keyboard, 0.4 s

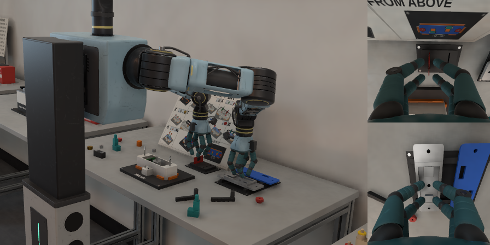R 220 548 1491, 0 100 0, 74 0 67, 14, tips 19 -15 131, 19 15 131, -19 15 131, -19 -15 131. L 77 543 1684, -1 100 -1, 68 0 -74, 15, tips 18 16 131, 19 -16 131, -19 -15 131, -19 16 131. Base. Camera 1422, 1 25 97, 100 -4 0

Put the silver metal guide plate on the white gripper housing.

L> f8 w1 i1
